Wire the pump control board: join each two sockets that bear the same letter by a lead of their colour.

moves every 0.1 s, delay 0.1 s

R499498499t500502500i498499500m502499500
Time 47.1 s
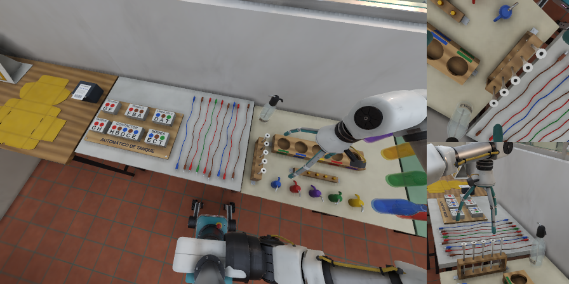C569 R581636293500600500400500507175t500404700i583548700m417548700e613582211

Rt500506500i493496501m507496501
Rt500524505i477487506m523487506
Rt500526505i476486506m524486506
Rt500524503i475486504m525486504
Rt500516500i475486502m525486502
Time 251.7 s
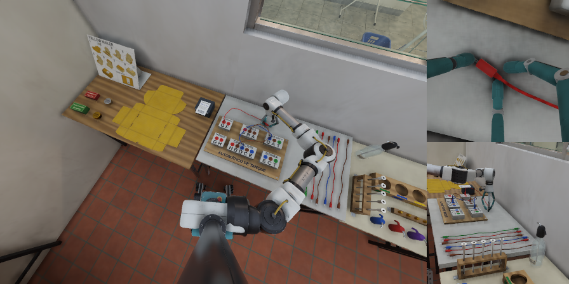C569 R594749388503600498419504559035t500459698i513507700m487507699e618665301

Rt500502501
Rt500502501
Rt500501501i497499501m503499501
hold
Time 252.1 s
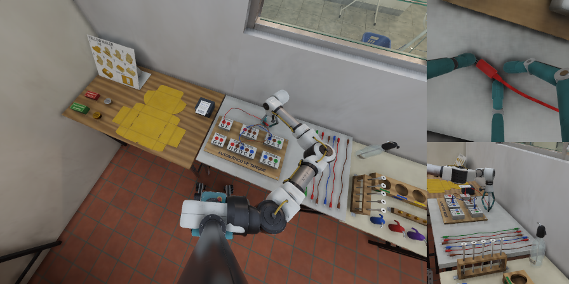C569 R594749388503600498419504559034t500461700i513507700m487507699e618665301

Rt500499500i496498500m503498500
Ri496498500m504497500
Rt500499499i495497499m505497499
Rt500499499i495497499
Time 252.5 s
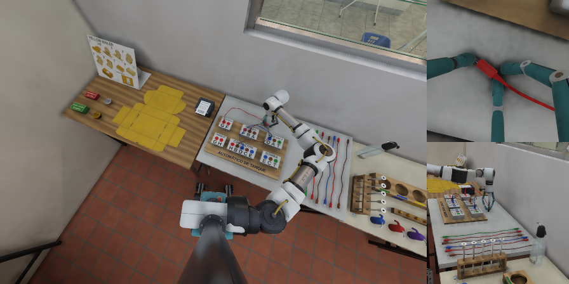C569 R594749388503600498419504559027t500460700i509505700m491505700e618665301

Rt500499499i496498499
Ri499499500
Rt500501500
Rt500501501
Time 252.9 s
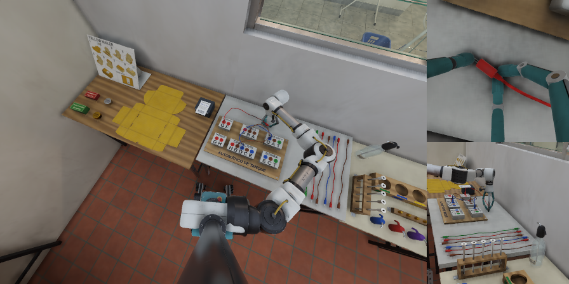C569 R594749388503600498419504559024t500459699i506503700m494503700e618665301

hold
hold
Rt500501500
hold
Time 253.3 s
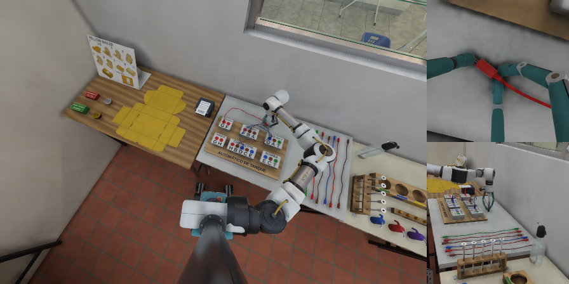C569 R594749388503600498419504559023t500460700i506503700m494503699e618665301

hold
R499498499496500494500t500501500
R499498499492500488500
R498498499489500484500
R499497499488500482500t500499500i500501500
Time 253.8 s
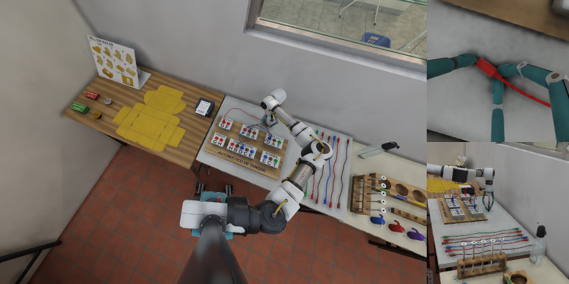C568 R595749388511599493420513558022t500461700i506503700m494503699e615664304

R500497498487500482500
R500497498488500483500i500501499
R500497499491500487500
Ri500499500
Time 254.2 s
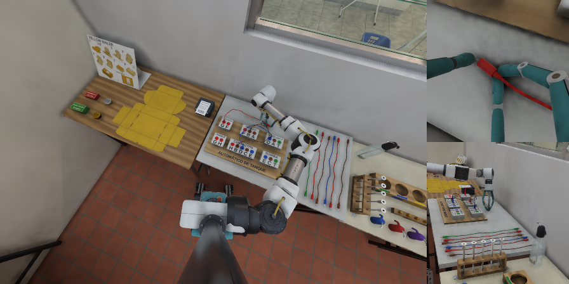C569 R596748386529593479424536555023t500460700i506504699m494504699e605665313

hold
hold
Ri499500500
hold
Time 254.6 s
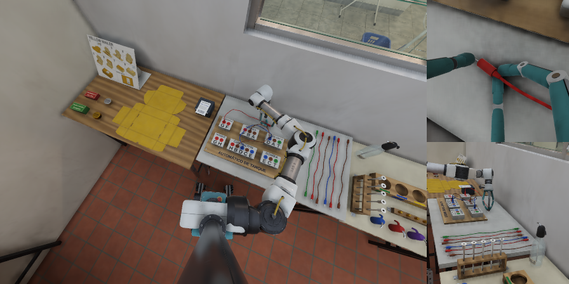C569 R597748386533591477426541554023t500460700i506503700m494503699e601665316

hold
hold
hold
Rt500506500
Rt500502501
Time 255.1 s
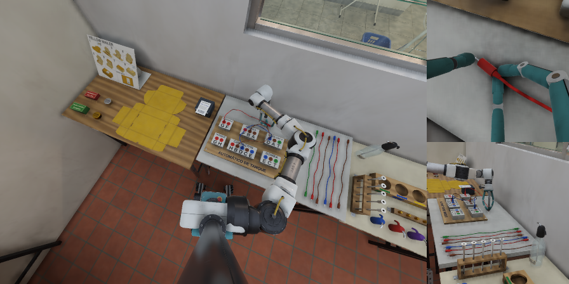C569 R597748386533591477426541554023t500460700i506503700m494503699e601665316

Rt500502501
Rt500503501
hold
Rt500505500
Rt500505500
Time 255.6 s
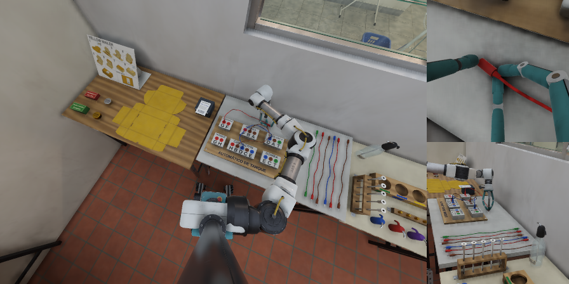C569 R597748386533591477426541554019t500466701i506503700m494503699e601665316

Rt500505500
Rt500505500
Rt500505500
Rt500505500
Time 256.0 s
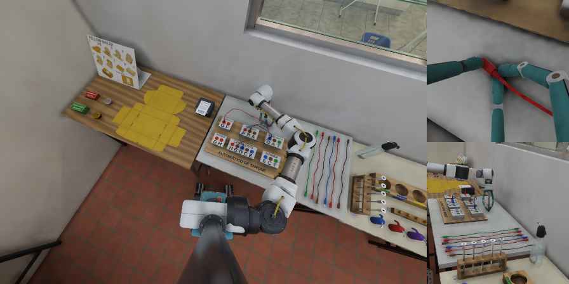C569 R597748386533591477426541554015t500472701i506503700m494503699e601665316

Rt500505500
Rt500505500
Rt500506499m501499500
Ri499498499m502498500
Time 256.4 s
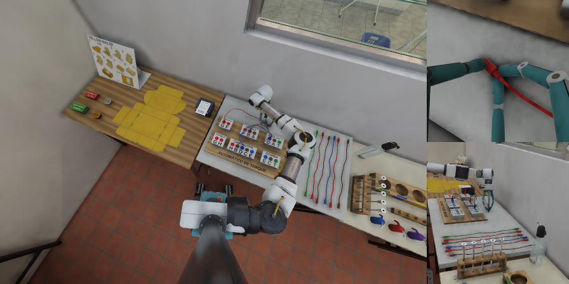C569 R597748386533591477426541554012t500476701i506504700m494504700e601665316

Ri499497499m502496500
R498498499500500499500i499496498m503495499
R498498499498500498500i498495498m503494498
R498498499497500496500
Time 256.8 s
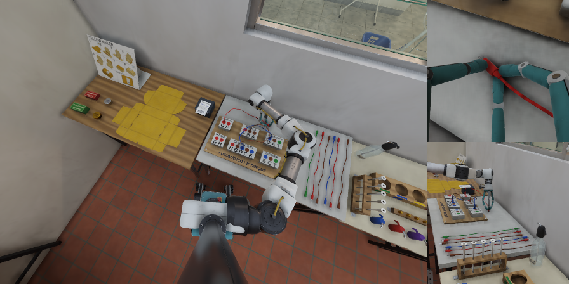C569 R597748386534591477426541554011t500478701i506504700m495504700e601665316

R497499500496500495500
R497499500496500494500
R497499500496500494500
R497498500496500494500
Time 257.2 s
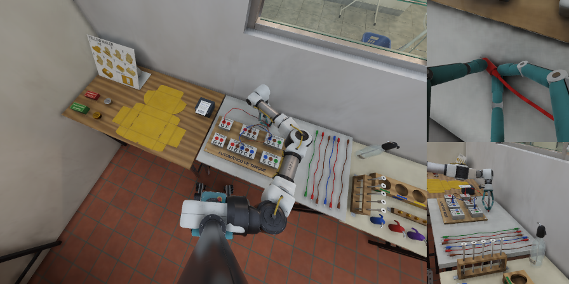C569 R597748386538588473428547552010t500477701i506502699m495502700e597665319

R498498500496500494500
R498499500496500494500
R498499499496500494500
R497499499496500494500
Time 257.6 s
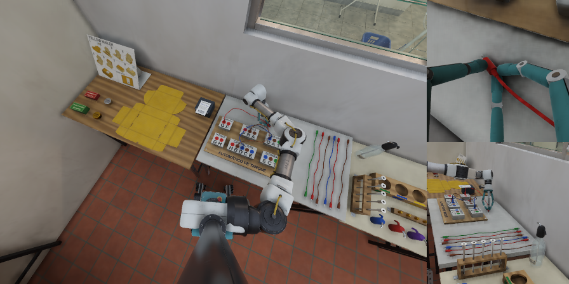C569 R597748386544584469432554549009t500478701i506501699m495501699e591666322

R498498500496500494500
R498498500496500494500i499503501m499503500
R498498500496500494500i499504501m499505500
R497499499496500494500i498505501m499506500
